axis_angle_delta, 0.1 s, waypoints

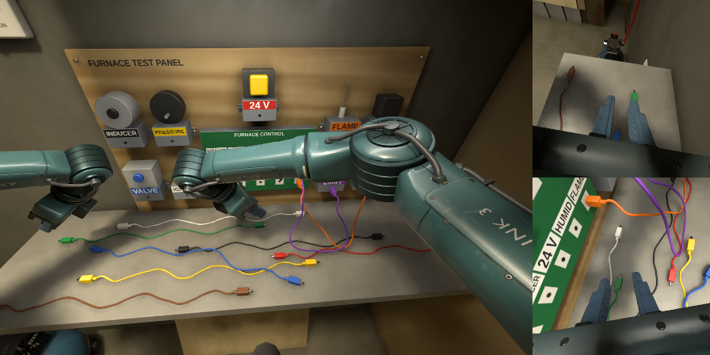R 511 24 108, 37 -50 -78, -85 -51 -8, 32. L 447 471 125, 0 71 -70, 100 -1 -1, 20. Base. Head 0 35. Camera 117 0 479, 81 0 -58, 0 -100 0

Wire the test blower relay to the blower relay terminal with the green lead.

right position: 1.4 1.5 -3.5; rotation: 0.05 -0.11 -0.99 2.2
left position: 2.4 2.7 -4.1; rotation: -0.01 0.09 -1.00 3.1
base: 0.0 0.0 0.0
head: -0.2 0.0
